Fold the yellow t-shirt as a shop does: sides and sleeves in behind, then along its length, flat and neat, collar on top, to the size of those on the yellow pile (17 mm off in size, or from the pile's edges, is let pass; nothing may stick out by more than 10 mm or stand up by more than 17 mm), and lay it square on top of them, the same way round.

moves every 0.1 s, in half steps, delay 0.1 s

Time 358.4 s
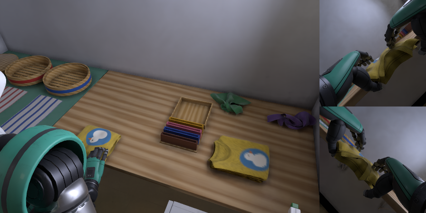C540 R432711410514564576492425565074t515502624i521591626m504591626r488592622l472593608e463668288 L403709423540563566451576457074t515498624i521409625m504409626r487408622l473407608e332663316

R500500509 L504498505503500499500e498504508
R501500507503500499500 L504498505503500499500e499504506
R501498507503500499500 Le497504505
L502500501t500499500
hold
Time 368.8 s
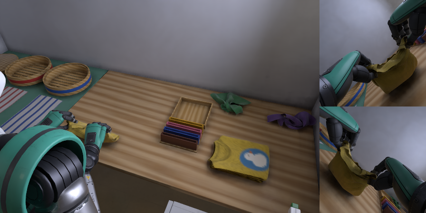C540 R437676421513568572494428569001t516535625i521551626m507550627r488547622l472549609e466669291 L406677435538568562449572453002t514464626i520445627m501448627r487453622l473451609e312670338

R512474527497500501500 L512474527e507516545
R510472531496500503500 L510472531497500501500e509516549
R511470534496500503500 L511470534496500503500e510516556
R512468536496500503500 L512468536496500503500
R511468538495500502500 L512468539495500502500
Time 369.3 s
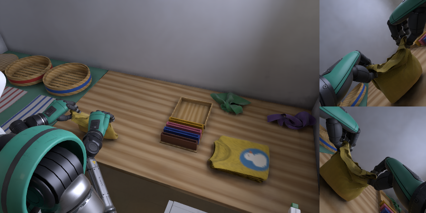C540 R440669430512570570495430571001t516535625i521551626m507550627r488547622l472549609e473670303 L409670444537571560448569451002t514464626i520445627m501448627r487453622l473451609e313674351

R511468541 L511468541495502502500
R510466543496502503500 L510468544496502503500
R507466545496504503500 L509468546496502503500
R506466547495504502500 L509466549496504503500
R505466544495504502500e503496568 L508466551495506502500
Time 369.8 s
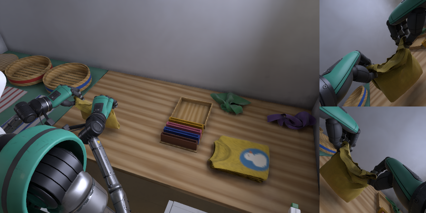C540 R443661441512574567498433574001t516535625i521551626m507550627r488547622l472549609e476672319 L412662456537574556446566448002t514464626i520446626m501448627r487453622l473451609e316675370

R503466543496504503500 L507468550495506502500
R503466543496504503500 L505468549496506503500
R500466541496504503500 L501466547496504503500
R495466541496504503500 L498466545496504503500
R489468540496506503500 L493468544496504503500
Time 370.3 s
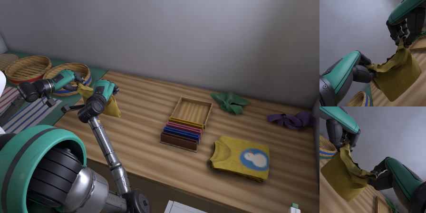C540 R443652453513577563502436577001t516535625i521551626m507550627r488547622l472549609e475670336 L413653469538577551442563448002t514464626i520446626m501448627r487453622l473451609e318670389

R486468538496506503500 L489470544496504503500
R484468537496504503500 L485470542495504502500
R481470538496504503500 L484470541496504503500
R479472534497504501500 L483472539497504501500
R478474531497504501500e495476550 L482474536497504501500
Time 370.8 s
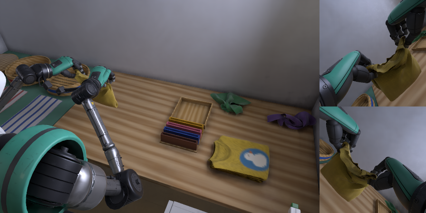C540 R439644463514579559507440579001t516535625i521551626m507550627r488547622l472549609e468668352 L410645480538580547439560448002t514464626i520446626m502448627r487453622l473451609e317663402

R479478529e509468549 L481476533497504501500
R481480526497502501500e514464545 L482478531496504503500
R482480524496502503500e511464541 L483482527
R485482519499504502500e511466534 L486484522499502502500
R490490510e508480518 L490492513
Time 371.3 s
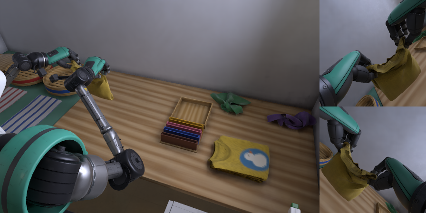C540 R434639471515581557510442581001t516535625i521551626m507550627r488547622l472549609e469660365 L405639489538581544436558449002t514464626i520446626m502448627r487453622l473451609e315656409

hold
hold
hold
hold
hold
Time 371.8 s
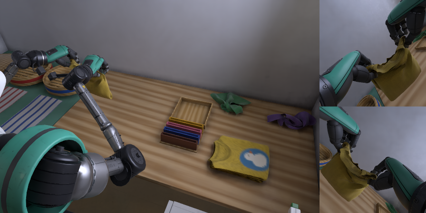C540 R433638471515581557511441580001t516535625i521551626m507550627r488547622l472549609e470657367 L404639490538582543436557449002t515464626i520446626m502448627r487453622l473451609e314655410

hold
hold
hold
hold
hold
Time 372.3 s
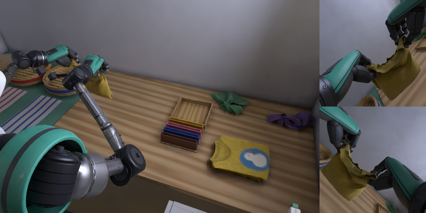C540 R433638471515581557511441580001t516535625i521551626m507550627r488547622l472549609e470657367 L404639490538581543436557449002t515464626i520446626m502448627r487453622l473451609e314655410

hold
hold
hold
hold
hold
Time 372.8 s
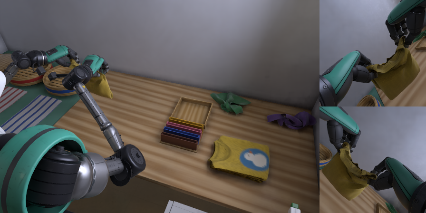C540 R433638471515581557511441580001t516535625i521551626m507550627r488547622l472549609e470657367 L404639490538581543436557449002t515464626i520446626m502448627r487453622l473451609e314655409

B500500497
B503500489
B507501476
B511501462
L503502504 B514502450
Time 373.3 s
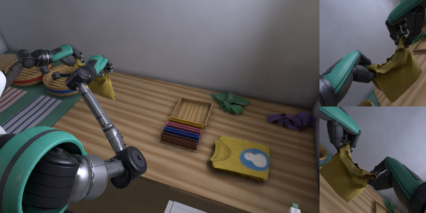C540 R440638470518581556515441580001t516535625i521551626m507550627r488547622l472549609e471657366 L412638490541581542433558453002t515464626i520446626m502448627r487453622l473451609e317655413

B516502440
B518502432
B520501426
B521501424
B521501425
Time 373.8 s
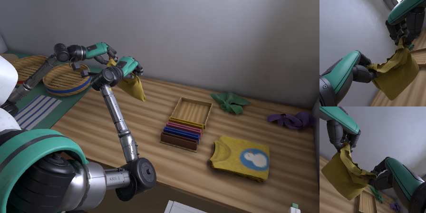C540 R474638463531581550533441574001t515535625i521551626m507550627r488547622l472549609e479657355 L452639489549581530424557470002t515464626i520445627m502448627r487453622l473451609e339655436

B520502428
B518502433
R497498498 B515501442
B513501453
B510501465
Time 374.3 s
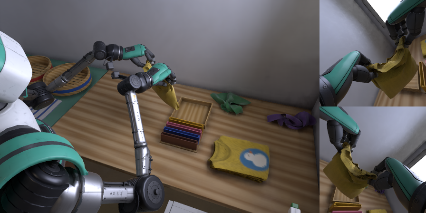C540 R506638448542581541550442564001t515535625i521551626m507550627r488547622l472549609e484657341 L491639479555582518419557489002t516464626i520445627m502448626r487453622l473451609e370655455

B506501478
Li499524489 B502500490
R496496500500500500500 B502500491
R497496498 B504500481
B507500468
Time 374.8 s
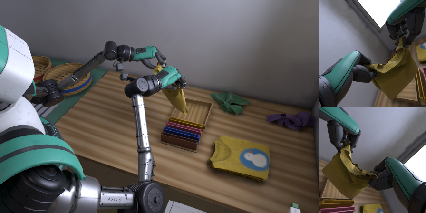C540 R514638442545581538555441560001t515535625i521551626m507550627r488547622l472549609e485657336 L500638474556581514418557495002t517464626i522445627m502448626r487453622l473451609e380655459

B509500457
B512500446
B514499437
B515499430
B515499425
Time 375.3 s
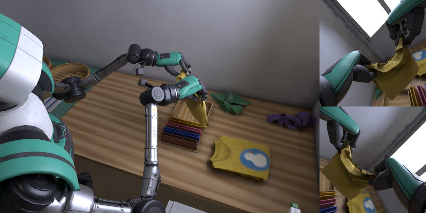C540 R534638422551581529565442548001t515535625i521551626m507551627r488547622l472549609e485657325 L527639456558582503419557510002t517464626i522445627m502448626r487453622l473451609e403655464

B516499422
B517499423
B516499425
B515499428
B514499434
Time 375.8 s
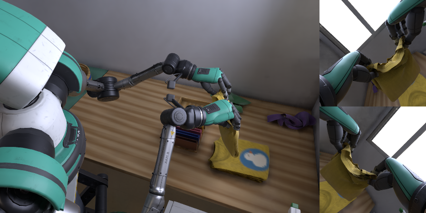C540 R555638386557581513576442528001t514535625i521551626m507551627r488547622l472549609e480657306 L557639420556582486425557533002t518464626i522445627m502449626r487453622l473451609e440655463

B512500443
B510500454
B508500465
B505500477
B502500489
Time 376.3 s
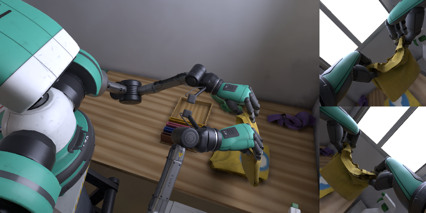C540 R562638361559581503580442514001t514535625i521551626m507551627r488547622l472549609e474657295 L571639394553582477432557546001t518464626i522445627m502449626r487453622l473451609e466655456

hold
hold
hold
R500500500
hold
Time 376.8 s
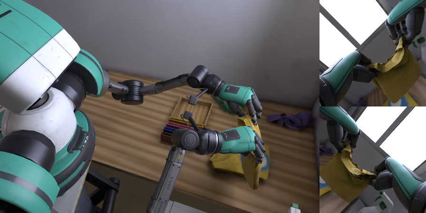C540 R562638359559581502580442513001t514535625i521551626m507551627r488547622l472549609e473657294 L571639392553582476432557546001t518464626i522445627m502449626r487453622l473451609e468655455

hold
hold
hold
hold
hold
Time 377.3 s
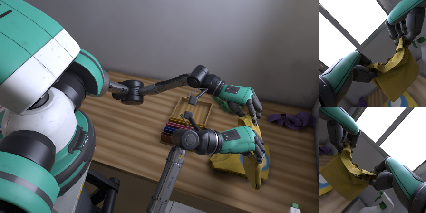C540 R562638359559581502580442513001t514535625i521551626m507551627r488547622l472549609e473657294 L571639393553582476432557546001t518464626i522445627m502449626r487453622l473451609e468655455

hold
hold
hold
hold
hold
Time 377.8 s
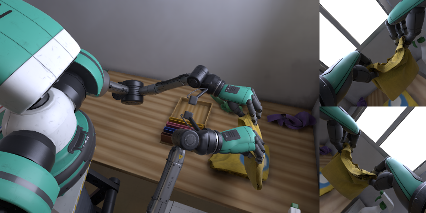C540 R562638359559581502580442513001t514535625i521551626m507551627r488547622l472549609e473657294 L571639393553582476432557546001t518464626i522445627m502449626r487453622l473451609e468655455

hold
hold
hold
hold
hold
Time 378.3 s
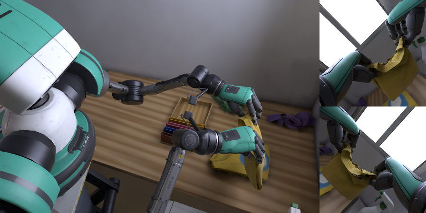C540 R562638359559581502580442513001t514535625i521551626m507551627r488547622l472549609e473657294 L571639393553582476432557546001t518464626i522445627m502449626r487453622l473451609e468655455

hold
hold
hold
hold
hold
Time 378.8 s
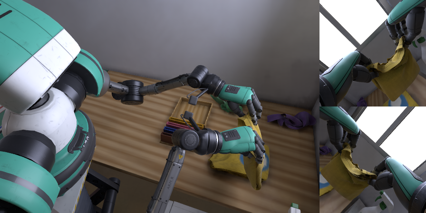C540 R562638359559581502580442513001t514535625i521551626m507551627r488547622l472549609e473657294 L571639393553582476432557546001t518464626i522445627m502449626r487453622l473451609e468655455

hold
hold
hold
hold
hold
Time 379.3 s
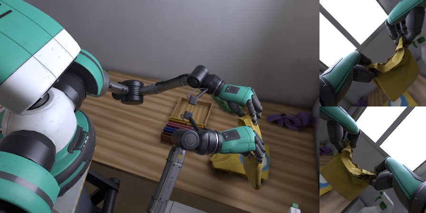C540 R562638359559581502580442513001t514535625i521551626m507551627r488547622l472549609e473657294 L571639393553582476432557546001t518464626i522445627m502449626r487453622l473451609e468655455

hold
hold
hold
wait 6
R506500506e506494501 L506500506500502500500
R512500511500502500500e513486501 L514498512498502499500
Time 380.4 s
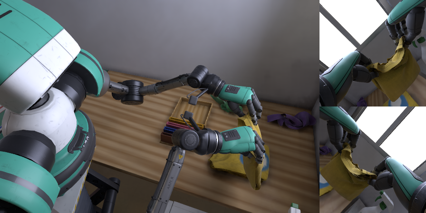C540 R562638360559581502580442513001t514535625i521551626m507551627r488547622l472549609e473657294 L571639393553582476433557546001t518464626i522445627m502449626r487453622l473451609e468655455

R515500515e517482503 L520498518498502499500
R516500516500502500500e518482505 L522500517500504500500
R520500518e518482508 L522502517
R520502521500502500500e519480511 L524502518500502500500
R520502521500504500500e520478509 L525504521500502500500
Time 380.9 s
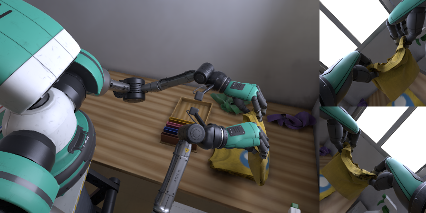C540 R567639364559581501580442512001t514535625i521551626m507551627r488547622l472549609e479652296 L577639397552581474434558548001t518464626i522445627m502449626r487453622l473451609e470652456

R521502519e518480513 L527504522
R522504522501502498500e512488520 L526504524501504498500
R521504523503502499500e509492525 L527504522
R520506522502504501500 L526504524500502500500
R520506521500504500500 L525506521500502500500
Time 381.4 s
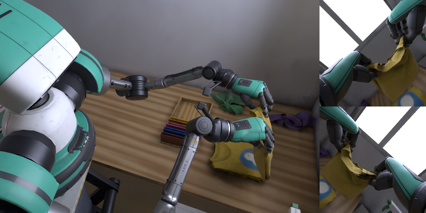C540 R573640370559581500581442509001t514535625i521551626m507551627r488547622l472549609e482648300 L584640403552581473435558550001t518463626i522445627m502449626r487453622l473451609e473650456

R519508520 L525506521500504500500
R518510521500504500500 L523510520
R516512520 L520512521500502500500
R515514518500504500500 L520516521501502498500
R514518517 L520518518501504498500
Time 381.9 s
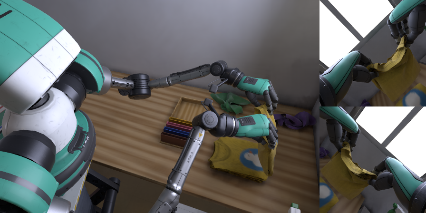C540 R578643375558581498581442506001t514535625i521551626m507551627r488547622l472549609e484646308 L591644409551581471437558552001t518463626i522445627m502449626r487453622l473451609e476648455

R513520519501502498500 L518520517
R512522516501502498500e506490510 L516522516500502500500
R510524515500504500500e512480502 L515522515500502500500
R509522512e511480504 L513522514500502500500
R508522511e506488506 L512522511500502500500
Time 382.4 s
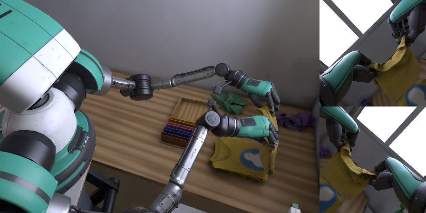C540 R582649379558581496581442504001t514535625i521551626m507551627r488547622l472549609e485643311 L595650413550581470438558554001t518463626i522445627m502449626r487453622l473451609e478648453

R506518510500502500500e506490506 L509518509
R504516509e506490506 L507516508500502500500
R503508504
L502500501
hold
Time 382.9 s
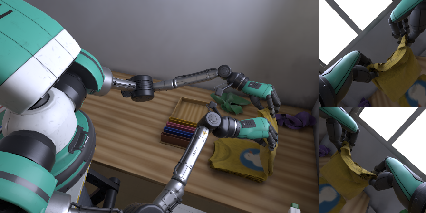C540 R583653381558581495581442504001t514535625i521551626m507551627r488547622l472549609e486641312 L597653415549581469439558554001t518463626i522445627m502449626r487453622l473451609e479648452

R498498499
hold
hold
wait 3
R501502498 L500502500
R504504497e506492494 L503504499
